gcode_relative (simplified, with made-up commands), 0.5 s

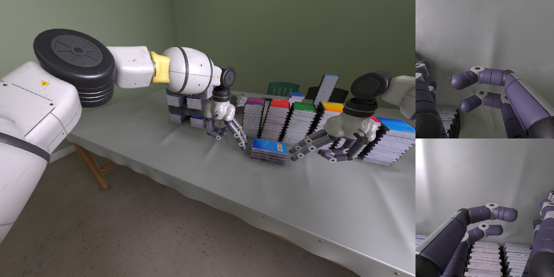R 729 -490 36, -1 -3 -100, 23 97 -3, 78, tips 29 46 168, 29 149 218, -29 149 218, -29 33 195. L 850 29 36, 0 3 -100, 22 97 3, 83, tips 29 -40 152, 29 -149 218, -29 -149 218, -29 -35 156. Camera 182 10 474, 84 9 -53, 11 -99 0

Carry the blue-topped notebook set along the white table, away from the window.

T1 G91 G1 X5.4 Y19.1 Z-18.8 A-3.1 B0.7 C0.4 S81.0
T1 M100 (thumb) 0.0 -2.2 -2.9
T1 M100 (ring) 0.0 1.4 -6.2
T2 G91 G1 X-5.0 Y-19.7 Z-18.5 A3.3 B-0.8 C0.2 S83.3
